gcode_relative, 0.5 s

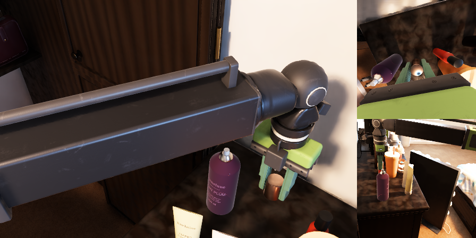R 786 -396 1080, 0 -1 -100, 0 -100 1, 33. Camera 340 -527 1656, 56 48 -68, 65 -76 -1

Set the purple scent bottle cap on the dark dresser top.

G91 G1 X-0.1 Y0.0 Z-50.0 A0.0 B0.0 C0.0 S29.7
